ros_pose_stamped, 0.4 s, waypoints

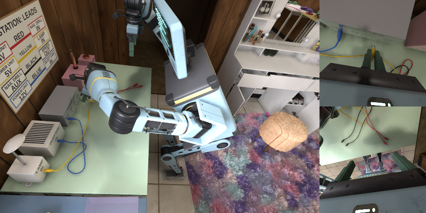R 425 -78 327, 0 0 -100, 0 -100 0, 110. L 665 59 72, 42 0 -91, 1 -100 0, 11. Base. Camera 349 698 729, -10 -69 -72, -99 1 14
right_pose: {position: {x: 0.4247, y: -0.0779, z: 0.3267}, orientation: {x: -1.000, y: 0.001, z: 0.000, w: 0.001}}
right_gripper: {position: 0.1100}
left_pose: {position: {x: 0.6651, y: 0.0595, z: 0.0723}, orientation: {x: 0.976, y: 0.004, z: 0.218, w: 0.001}}
left_gripper: {position: 0.0106}
base: {forward: 0.0000, left: 0.0000, turn_left: 0.000}

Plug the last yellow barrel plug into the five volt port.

right_pose: {position: {x: 0.4248, y: -0.0778, z: 0.3266}, orientation: {x: -1.000, y: 0.000, z: 0.000, w: 0.001}}
left_pose: {position: {x: 0.6675, y: 0.0762, z: 0.0650}, orientation: {x: 0.975, y: 0.002, z: 0.223, w: 0.000}}
left_gripper: {position: 0.0003}
